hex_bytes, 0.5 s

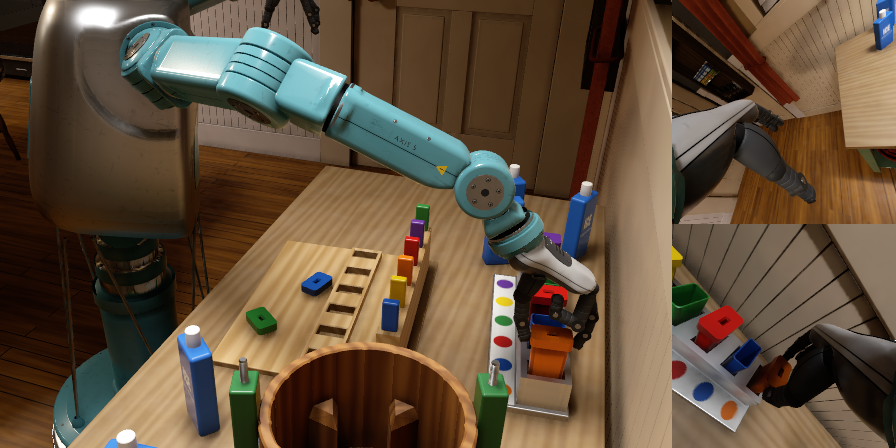R 271 517 660, -1 100 -10, 97 -1 -22, 32, tips 16 14 124, 16 77 125, 6 45 63. L -102 325 1483, 0 100 0, -96 0 -29, 96, tips 15 12 123, 21 -106 124, 4 -106 125. Base. Camera 628, 0 48 88, 100 0 0

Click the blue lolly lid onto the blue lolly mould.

8DF5CC53B7E382D61594A7F67CA8017F084D8018007FA869800800800800800800000800800800800800800800800800800800800
